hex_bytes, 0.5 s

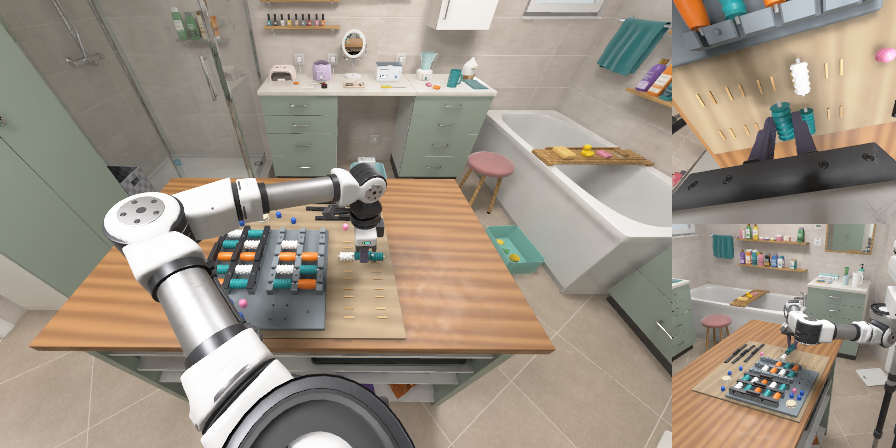R 72 510 409, 5 100 0, 1 0 100, 24. Base. Camera 590, 0 70 71, 100 0 0

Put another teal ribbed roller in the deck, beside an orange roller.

CE3A3C6AA80270B7F5FFF800800800
